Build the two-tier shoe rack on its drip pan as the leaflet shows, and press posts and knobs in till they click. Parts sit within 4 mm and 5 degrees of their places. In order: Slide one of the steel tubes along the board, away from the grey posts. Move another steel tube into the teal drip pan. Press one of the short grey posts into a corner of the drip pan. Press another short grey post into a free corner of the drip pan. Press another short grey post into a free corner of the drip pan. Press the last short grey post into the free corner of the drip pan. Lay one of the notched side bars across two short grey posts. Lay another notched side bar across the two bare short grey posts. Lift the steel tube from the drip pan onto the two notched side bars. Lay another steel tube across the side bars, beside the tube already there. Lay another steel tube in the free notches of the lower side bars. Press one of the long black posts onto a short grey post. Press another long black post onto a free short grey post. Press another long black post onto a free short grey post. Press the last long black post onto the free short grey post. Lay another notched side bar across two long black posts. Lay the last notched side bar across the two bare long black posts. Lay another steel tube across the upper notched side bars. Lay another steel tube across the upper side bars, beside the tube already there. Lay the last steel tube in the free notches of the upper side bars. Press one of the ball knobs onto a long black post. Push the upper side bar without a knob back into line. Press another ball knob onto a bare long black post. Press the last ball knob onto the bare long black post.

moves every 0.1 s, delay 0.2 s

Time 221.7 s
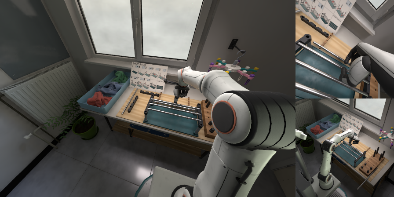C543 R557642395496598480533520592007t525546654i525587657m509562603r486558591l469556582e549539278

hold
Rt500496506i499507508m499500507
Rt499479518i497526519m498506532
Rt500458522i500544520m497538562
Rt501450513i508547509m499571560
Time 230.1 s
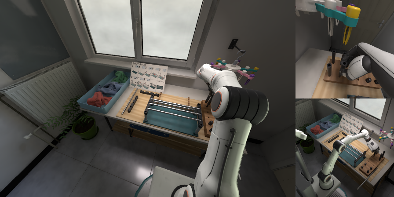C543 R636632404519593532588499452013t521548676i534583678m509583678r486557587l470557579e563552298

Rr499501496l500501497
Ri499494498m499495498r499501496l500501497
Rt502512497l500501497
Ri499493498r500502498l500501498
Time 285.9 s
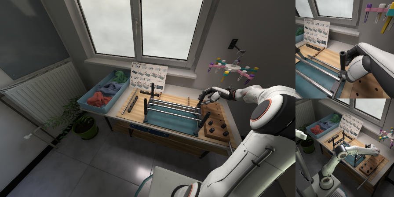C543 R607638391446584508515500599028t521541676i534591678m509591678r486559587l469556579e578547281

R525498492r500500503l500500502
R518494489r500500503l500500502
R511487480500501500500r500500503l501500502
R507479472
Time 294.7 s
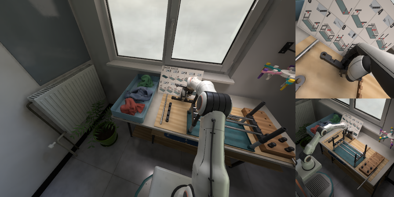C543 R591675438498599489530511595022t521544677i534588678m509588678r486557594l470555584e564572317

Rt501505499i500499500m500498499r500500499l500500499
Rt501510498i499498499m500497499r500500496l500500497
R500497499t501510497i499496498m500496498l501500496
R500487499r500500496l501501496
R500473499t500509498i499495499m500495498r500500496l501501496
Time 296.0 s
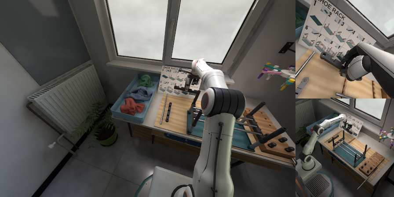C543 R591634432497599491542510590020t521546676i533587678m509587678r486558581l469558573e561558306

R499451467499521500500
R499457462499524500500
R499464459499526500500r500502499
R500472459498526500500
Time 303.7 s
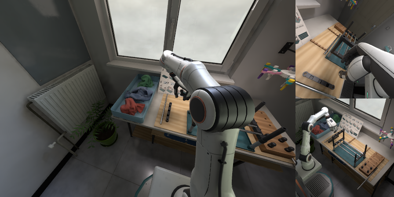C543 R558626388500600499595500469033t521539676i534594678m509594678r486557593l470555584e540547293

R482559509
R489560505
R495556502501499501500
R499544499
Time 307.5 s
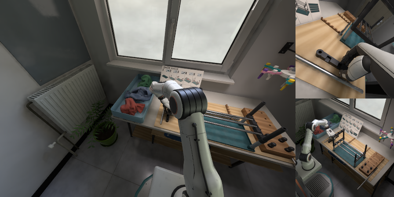C543 R549674393501600500596499471021t521543677i534585679m509586678r486557593l470555584e534561309

R500496499t501512497i499495498m500498498r500500496l501500496
R501493499r500500496
R501490499i499494499m500496499r500500496l501501496
R501488499r500500496l501501496
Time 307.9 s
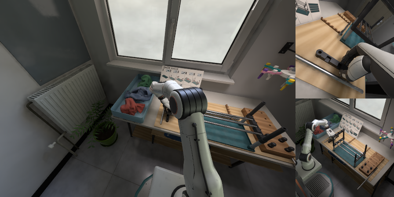C543 R549674393501600500596499471020t521545676i534586678m509586678r486557590l470555581e534560309

R500487499t501509498r500501496
R500488499i499494498m499496498r499501496l500501497
R500492499r499501496l500501497
hold
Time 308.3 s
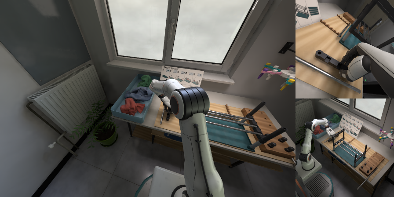C543 R549669393501600500596499471020t521545676i534585679m509586678r487557585l471557577e534559307

Rr500501497l500501497
hold
hold
R501486499r499502499l500501499
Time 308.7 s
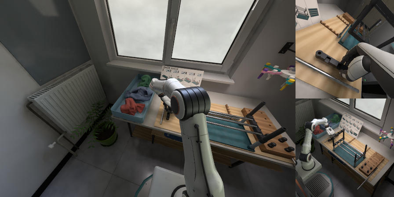C543 R549668393501600500596499471019t521544676i533585678m509585677r486558581l469558573e534559307

R501472499
R502457498
R504449497
R508443496
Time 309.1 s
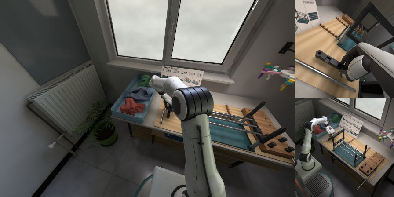C543 R549657393501600500596499471019t521544676i533585678m509585677r485560580l469559572e535555303

R513441494
R518442492
R523443490
R529447487
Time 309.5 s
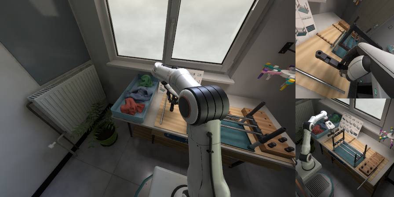C543 R554632391501600501596499471019t521544676i533585678m509586677r485560580l469559572e538549295

R534451485
R540454482500501499500
R545458480
R548465479
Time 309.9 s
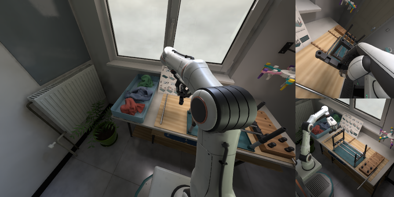C543 R568611385501600501596499471019t521544676i533585678m509586677r485560580l469559572e544543286

R551469478
R552474477501500499500
R554477476
R554479475
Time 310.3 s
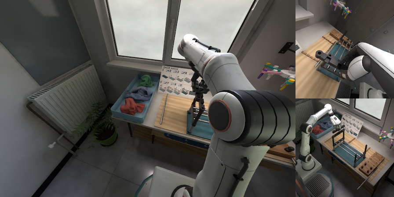C543 R589597376501600501596500470019t521544676i533585678m509586677r485560580l469559572e549539277

R555480476
R555480476501501499500
R554480476
R555480476
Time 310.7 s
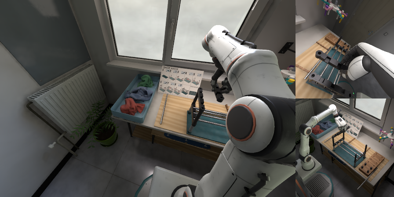C543 R613589366500600502595500470019t521544676i533585678m509586677r485560580l469559572e553537271

R554481477
R555480476
R554480476501500498500
R554480476
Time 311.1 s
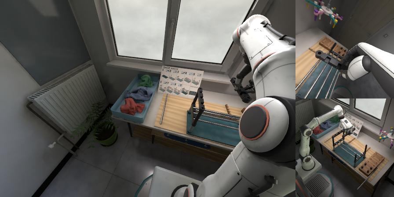C543 R637580356500600502595501470019t521544676i533585678m509586677r485560580l469559572e558537270

R554481476
R555483477501501499500
R554487477t501510497m500497499r500501499
R550498478
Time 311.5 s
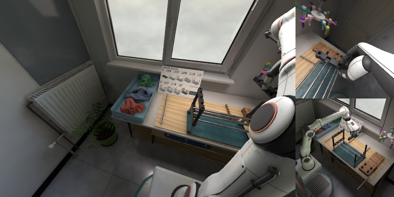C543 R660573346500600503595501469019t521544676i533585678m509586677r485560580l469559572e567540272

R543510481501500498500
R533526485
R524539489
R514549494
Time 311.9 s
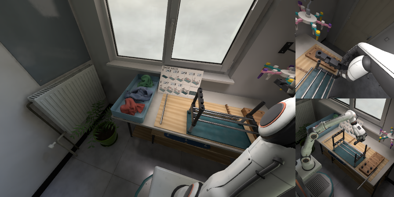C543 R679577338500600503595501470019t521545676i533585678m509586678r486561579l469559572e574542273

R506554497
R500550499
R498539500
R497526500
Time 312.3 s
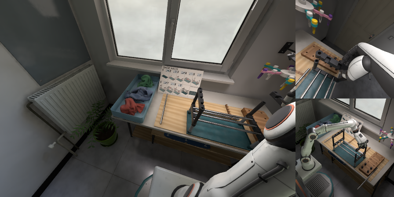C543 R684599336500600503595501470019t521545676i533585678m509586678r486561579l469559572e573541271

R498515500
R498506499
hold
hold
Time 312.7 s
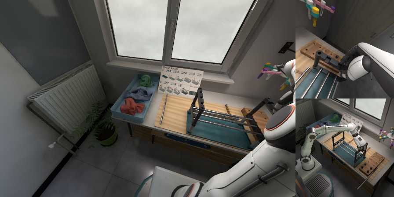C543 R684607337501600503595500470019t521545676i533585678m509586678r486561579l469559572e573541270

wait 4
R498499500
hold
hold
hold
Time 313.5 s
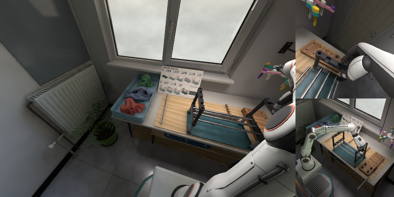C543 R683607337501600503595500470019t521545676i533585678m509586678r486561579l469559572e573541270

R499501499500500499500
R499503500
R499504500500501499500
R499504500
R499502500500500499500
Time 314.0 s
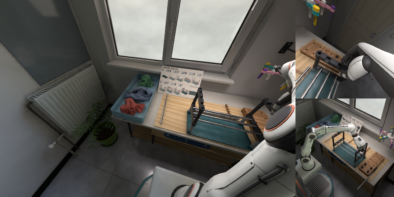C543 R683609337502600503595499469019t521545676i533585678m509586678r486561579l469559572e572541270

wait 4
R499500499t501505499i500497499m500499500
R499501499t501500500i500499500m500499500
Rt500499500i500501500m500501500
Rt500498500i500502500m500502500
Rt500498500i500503500m500503500
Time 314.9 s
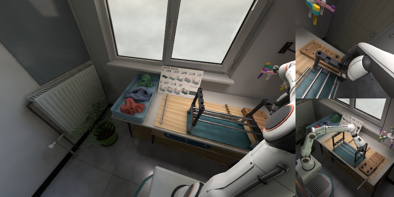C543 R683609337503600503595498469021t521543676i534586678m509586678r486561579l469559572e572541270

Rt500498500i500503500m500503500
R499497499t500497500i500505500m500505500r500499502l500499502
R499495499t500499500i500505500r500499505l501498505
R500489499r500498505l502496506
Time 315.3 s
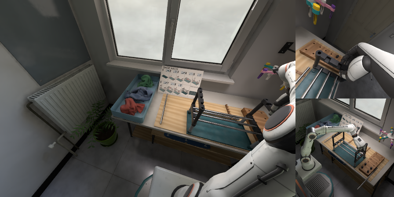C543 R683610337503600503595498469027t521541676i534589678m509590678r486561579l469559572e572541270

R500484499r500498509l501498507
R499482499r500500506
R499484500r500501505l500500505
R499490500r500500503
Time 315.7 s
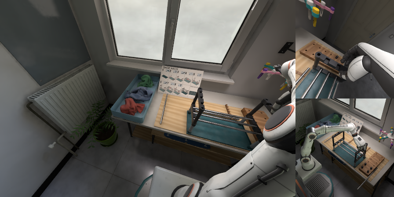C543 R683605337503600503595498469032t521540676i534593678m509593678r486558588l469556580e572541270

hold
Rr500499502l501500501
Rl501500501
Rr500499501
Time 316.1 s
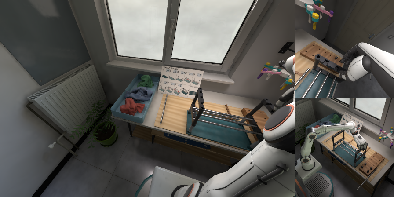C543 R683602337503600503595498469032t521540676i534593678m509593678r486558593l470556584e572541270

Rt500494502i499508502m500495497
Rt500477504i497526504m498478480
Rt500460502i494540501m499468453
Rt501457497i490541495m501476444
Rt501469495i492527494m502492458
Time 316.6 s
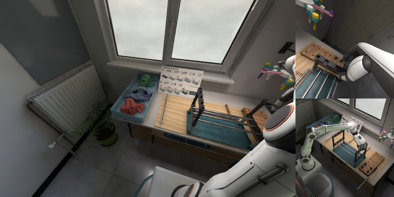C543 R683602337503600503595498469057t521516680i531621682m507568652r486557594l470555584e572541270

Ri494513496
Rt500494498i498504499m500500493
Rm500502495
Rm500502496
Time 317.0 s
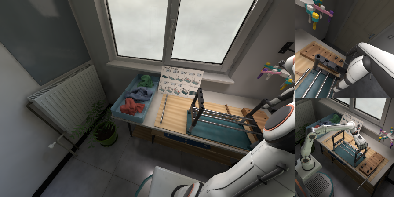C543 R683602337503600503595498469098t522485675i522649676m509560610r486557594l470555584e572541270

hold
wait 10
R499498499t500502501
R500493499t500512502i500494502
R501486498t500517502i500489502
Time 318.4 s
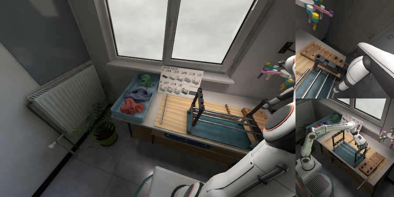C543 R683602337503600503595498469099t522485675i522649676m509562606r486557594l470555584e572541270

R503483496i500489501
R506485493t500509500i500489500
R511491489t500510500i500489500
R515497485t500510500i500488500
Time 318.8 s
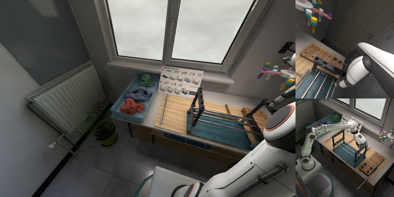C543 R685596336503600503595498469074t522502677i522634678m509562606r486557594l470555584e573541270

R517503483499500500500t500510500i500489500
R518506483t500509500i500489500
R519507483500499500500t500508499i500489496
R518507482t500508495i500489489
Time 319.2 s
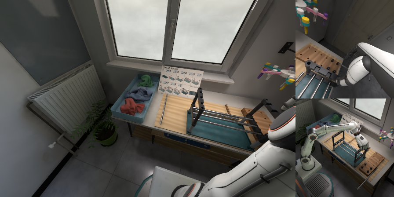C543 R693597329503600502595498469053t522515677i522619678m509562606r486557594l470555584e576542270

R518507483500500500500t500508489i501488481
R518507483499500500500t501509482i502489484
R518507483t500505488i502490491
R517509483t500504490i501490497
